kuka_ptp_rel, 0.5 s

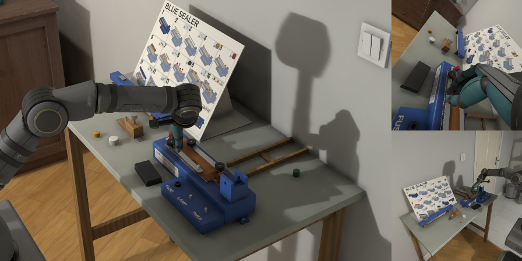R joints 11 36 -4 66 40 74 -88, 573 -9 112, -1 0 -100, 43 90 0, 18, tips 13 23 104, 18 53 106, 3 54 105. Torso joints 418. Base. Camera -109 -1179 1018, 45 71 -54, 85 -53 0

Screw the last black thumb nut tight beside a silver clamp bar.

PTP_REL {A1 4.45, A2 6.83, A3 -0.42, A4 -8.83, A5 0.45, A6 2.70, A7 -0.67}
GRIP(3.0)
SET_thumb({thumb_x -0.1, thumb_y 0.8, thumb_z -1.3})
